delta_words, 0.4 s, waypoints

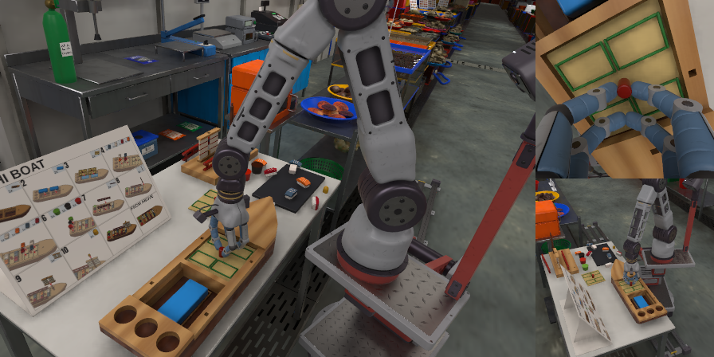R -41 610 662, 1 100 -1, -62 1 78, 12, tips 18 -14 146, 18 14 146, -18 6 143, -18 -6 143. Base. Camera 1507, 5 52 85, 100 -10 0

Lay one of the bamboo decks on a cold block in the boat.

R down 3 open 9t500494500i500505500m500506501r500494501 B500500500
